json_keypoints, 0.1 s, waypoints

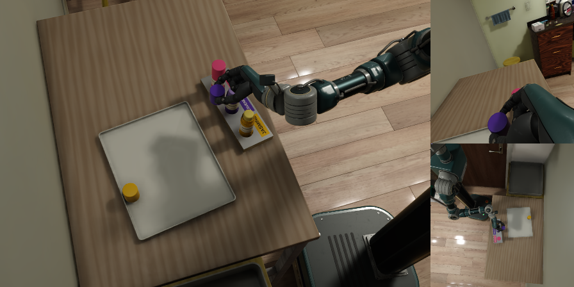R 486 -314 974, 81 -11 -57, -13 -99 0, 19, tips 15 23 125, 14 70 125, 6 45 64, -10 42 58, -22 42 53. Camera 615 297 1896, -9 -45 -89, -99 16 2
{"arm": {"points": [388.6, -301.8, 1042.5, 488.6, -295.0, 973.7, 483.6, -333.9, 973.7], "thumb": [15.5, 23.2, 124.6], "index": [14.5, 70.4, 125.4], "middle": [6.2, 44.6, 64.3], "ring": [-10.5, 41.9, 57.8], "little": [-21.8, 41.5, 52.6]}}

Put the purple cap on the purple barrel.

{"arm": {"points": [345.5, -324.1, 1044.8, 444.5, -328.5, 976.1, 440.3, -352.8, 976.0], "thumb": [16.1, 31.7, 123.3], "index": [16.3, 62.5, 124.5], "middle": [6.2, 44.7, 64.4], "ring": [-10.7, 42.1, 57.6], "little": [-21.4, 41.1, 53.2]}}
